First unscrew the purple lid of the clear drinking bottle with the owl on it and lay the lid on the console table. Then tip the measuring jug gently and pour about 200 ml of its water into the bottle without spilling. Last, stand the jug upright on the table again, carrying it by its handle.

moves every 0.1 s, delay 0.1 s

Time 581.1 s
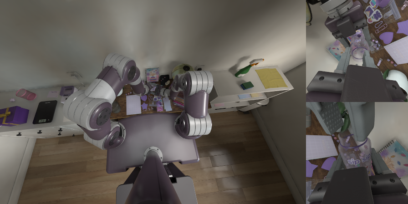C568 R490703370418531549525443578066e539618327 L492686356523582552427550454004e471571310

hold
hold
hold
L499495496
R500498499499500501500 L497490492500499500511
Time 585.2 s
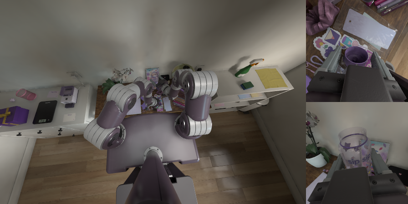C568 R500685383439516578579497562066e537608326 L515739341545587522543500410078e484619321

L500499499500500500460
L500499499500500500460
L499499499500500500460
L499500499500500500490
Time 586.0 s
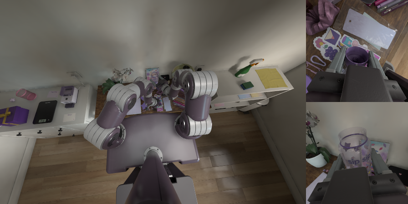C568 R500685383439516578579497562066e537609326 L516739341545587521543500410056e485619321

hold
hold
L498495499
L497489498
L494480496
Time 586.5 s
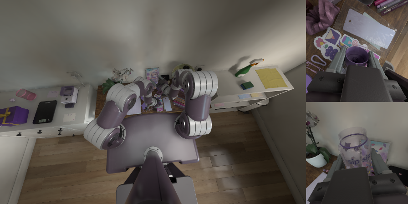C568 R500685383439516578579497562066e537608326 L515737341545587521543500410056e484617321

L491472494
L485464491
L479458488
L473455486
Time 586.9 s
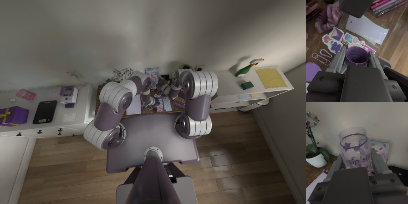C568 R500685383439515578579497562066e537609326 L509723338545587522543500410056e481603321

L469455485500499500500
L462457488500495499500
L455461491500491499500
L448467494499488499500
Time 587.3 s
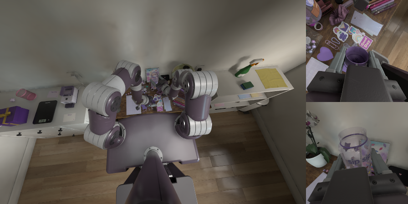C568 R500685383439515578579497562066e537609326 L494705333545586525549500413056e469586320

L443472496499485499500
L439475497500482499500
L438478496500480499500
L437481496500479499500
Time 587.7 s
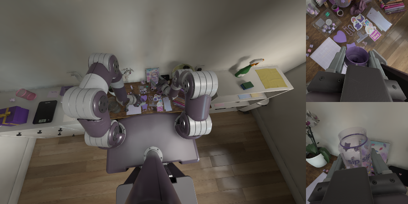C568 R501685383439516578579497562066e538609326 L471694332540585534568498427056e448576318

L436484497500478500500
L434486497500478500500
L434489496500479501500
L433493496500480501500
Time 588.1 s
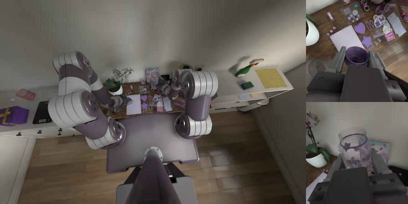C568 R501685383439516578579497562066e538609326 L445689331529585545587497451056e425570310

L434496495500481501500
R498501496500499500500 L433499495500482501500
R495503492500498500500 L433502495499484501500
R490506485500495500500 L434505495499487502500
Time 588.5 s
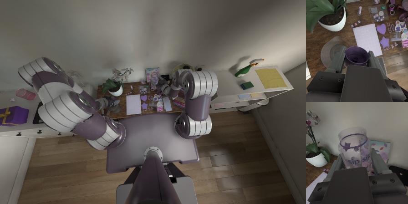C568 R499686381438516577577497563066e537609326 L415689330516585551597497475056e408570301

R487509480501493500500 L434508495499489502500
R484511477501492501500 L434512494499491502500
R483512476500491501500 L435515494499493502500
R483512475500491500500 L438518494498494503500
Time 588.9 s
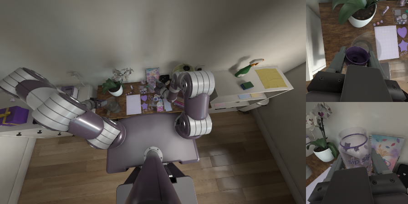C568 R493691373430515570571497571066e536614325 L392693329510585551599498485056e394575294

R483512475500491500500 L442522495498495503500
R484512475500491500500 L453529495
R484512475500491500500 L466536496499498502500
R485512476500491500500 L481542498
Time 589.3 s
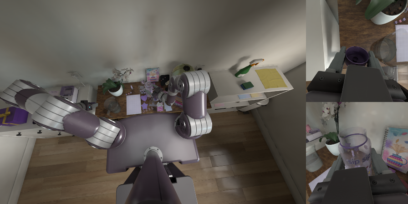C568 R486696363422515561561496579066e533619324 L373706327507586550599499489056e384587291

R487511478500492500500 L492546499
R490508483500494500500 L498547499
R494504489500496500500 L500544499
R497501494 L500539498
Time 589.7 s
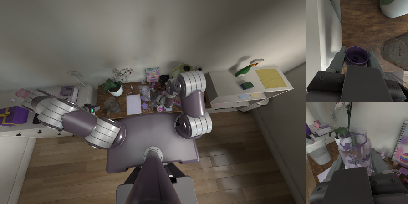C568 R481700356417516554554496584066e531622323 L371725327506587550599500489056e381606292

R500500497500499501500 L500532498
L501523499
L501515499
L501507499
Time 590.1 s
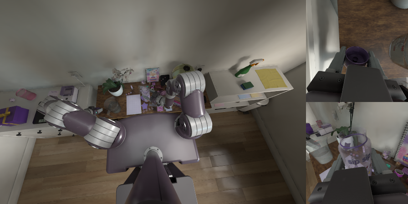C568 R481700356416515553553497585066e531623323 L371735327505587550599500489056e381617292

hold
hold
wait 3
R502499499 L502498500
hold
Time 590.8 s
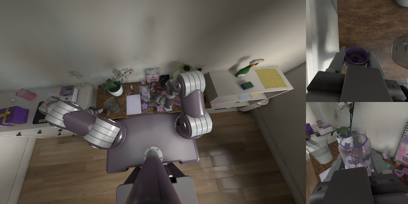C568 R481700356417515553553497585066e531623323 L371736327505587550599500490056e381617292

hold
hold
L501500499
L501502499
L500504499
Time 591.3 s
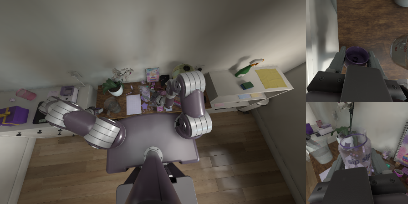C568 R481700356417515553553497585066e531623323 L371736327505587550599500490056e381618292

L500505499
L501505499
L501504499
L501504500
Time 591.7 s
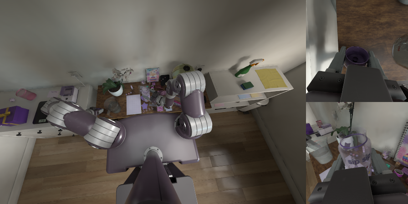C568 R481700356416515553553497585066e531623323 L371739327505587550599500490056e381620292

L501499499
hold
hold
hold
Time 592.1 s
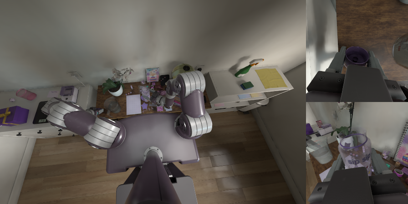C568 R481700356417515553553497585066e531623323 L371739327505587550599500490056e381620292

hold
hold
L501499500500500500520
hold
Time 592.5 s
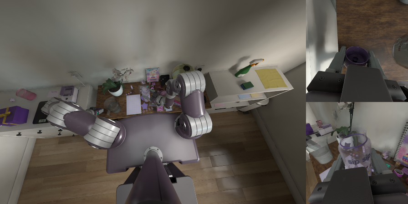C568 R481700356416515553553497585066e531623323 L371739327505587550599500490057e381620292

hold
hold
L501496499
L501491497
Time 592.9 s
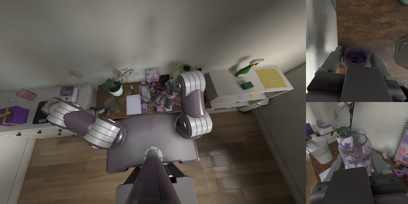C568 R481700356416515553553497585066e531623323 L371739327505587550599500490076e381620292

L501483496
L501473493
R502499498 L500464492
R503499497 L500456490
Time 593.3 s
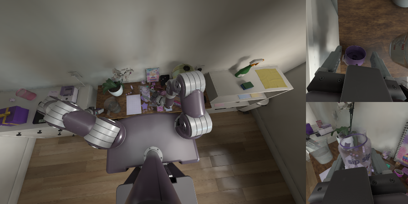C568 R481700356416515553553497585066e531623323 L371731325505587550599500490076e381610290

R504499494 L501452489500499500492
R506499490 L502450489500496500500
R507499487 L504453490501489500477
R508499486 L508460492502476500500
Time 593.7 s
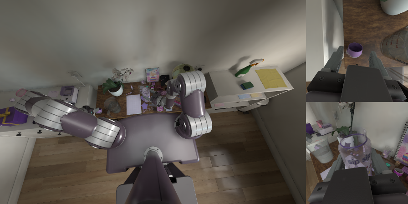C568 R483700353416515553553497585066e533623322 L371711322502587550600501494055e383590287

R509498486 L513468493502463500500
R509499486 L517475493501453500500
R509499486 L520481490499448497500
R508499487e505502503 L522486488498449491500
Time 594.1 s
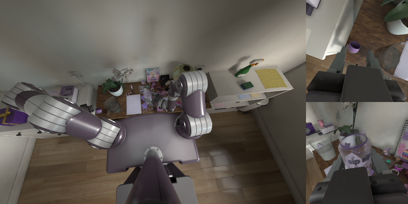C568 R486700347417515553553497585066e535623321 L376698318471586541583501556053e396579292

R506499488 L523490489498450485500
R504499491 L523494491498452478500
R503499494 L523496492498453474500
R502499496 L523497492497452474500
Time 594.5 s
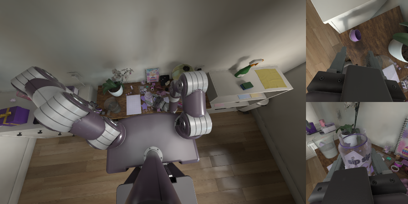C568 R488701343417515553553497585066e536624322 L384696314473594520534490594053e404571299

L523498492496451477500
L523500493496449481500
L522501494498448486500
L522503495499447492500
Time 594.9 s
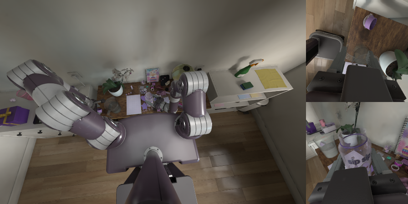C568 R488701343417515553553497585066e536625322 L393696311494600503461495592053e405570301

L521504495500447496500
L520506495500449497500
L517506496500455498500
L513506496500466498500
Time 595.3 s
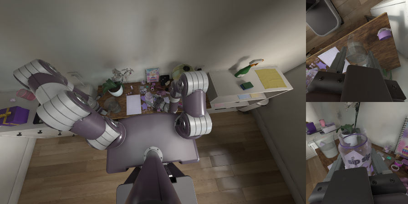C568 R488701343416515553553497585066e536624322 L401699309499600500409499541053e409572302

L508504497500479499500
L504501499500491500500
hold
hold
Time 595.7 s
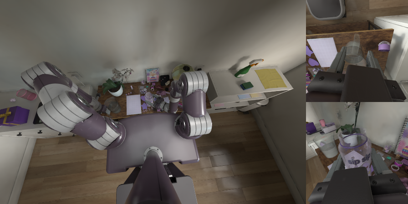C568 R488701343416515553553497585066e536624322 L404700308500600500401500515053e411573302

L501503499
L501509499
L502517499500501500500
L501524499500502500500
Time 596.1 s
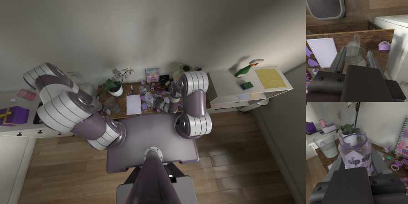C568 R488701343416515553553497585066e536624322 L404703308500600500401500516053e410577302

L501530499
L501533499
L501533500
L500530500
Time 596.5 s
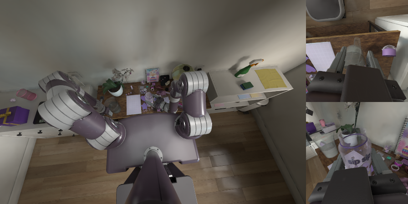C568 R488701343417515553553497585066e536624322 L405716308500600499402500518053e410591302

L500523500
L500515499
L500506499
L501501499
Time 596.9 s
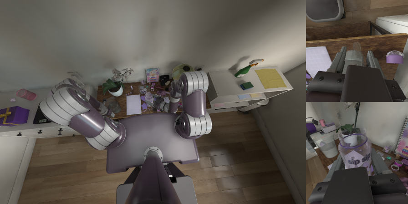C568 R488701343416515553553497585066e536624322 L404725308500600499402500517053e410598302

hold
L501499499501500500460
L500499499500500500460
L500499499500500500467
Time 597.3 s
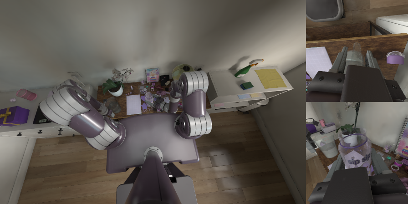C568 R488701343416515553553497585066e536624322 L405725308500600500402500518026e410598302

hold
hold
hold
hold
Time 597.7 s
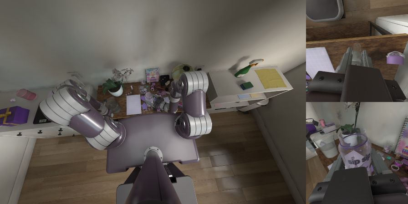C568 R488701343416515553553497585066e536624322 L404725308500600500402500518026e410598302

hold
hold
L500497500
L500494500
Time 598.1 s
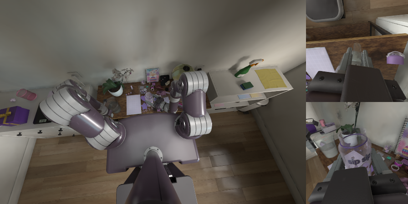C568 R488701343416515553553497585066e536625322 L404725308500600499402500518026e410598303

L501488500
L501482500503500500500
L501479499
L500478498503500499500
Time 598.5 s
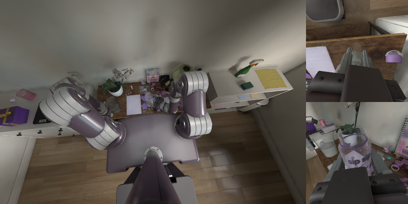C568 R488701343416515553553497585066e537624321 L405721308500600500402500518026e411593301

L500482499
L500487501
L501493501502500500500
L500496501
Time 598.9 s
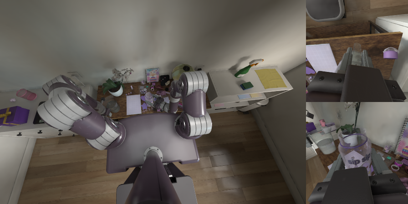C568 R488701343416515553553497585066e536624322 L405715307501600500402501518026e411588300

hold
L500497500503500500500
hold
hold
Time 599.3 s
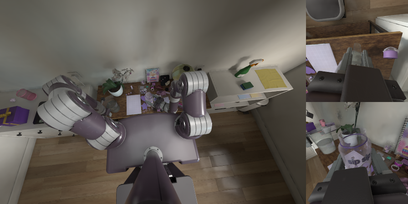C568 R488701343416515553553497585066e536624321 L405716307500600501402500518026e412589299

L501492500502502499500
L501487501503505499500
L502481501502509500500
L503476500501512501500
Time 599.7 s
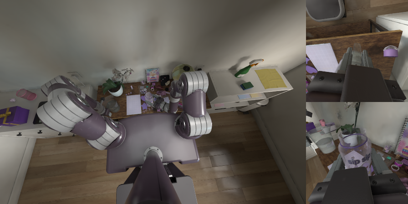C568 R488701343416515553553497585066e537625321 L405713307501600502403501523026e412585298

L504470502501516501500
L505466504502520500500
L506462507502524500500
L508460508501526500500
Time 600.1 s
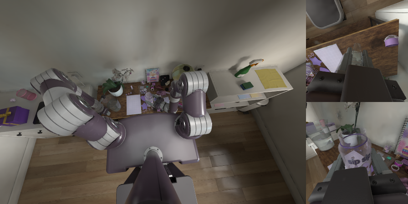C568 R488701343416515553553497585066e536625321 L406701308501600502412500547026e414572299

L509460512501528500500
L510463515501528500500
L511465518501528500500
L513466520501529500500
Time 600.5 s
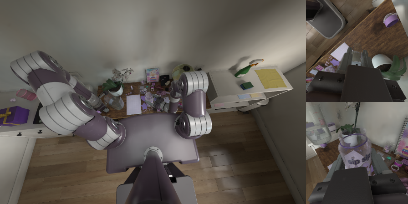C568 R488701343416515553553497585066e536625322 L410686314501600501438500578026e417558304

L515468522501529500500
L517469523501529500500
L519471524501528500500
L522472526501529500500
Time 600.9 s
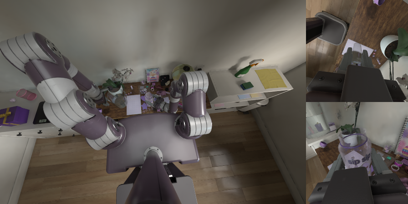C568 R488701343416515553553497585066e536625321 L416674323501600500476500597026e427549304

L525474527501529499500
L527475528502529499500
L529476529502529499500
L531478527501528499500
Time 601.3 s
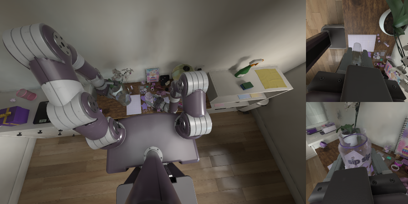C568 R488701343417515553553497585066e536624321 L426665334500600500519500598026e437544303

L534479527501528500500
L536480526502528500500
L538481525502529500500
L539482523503529501500
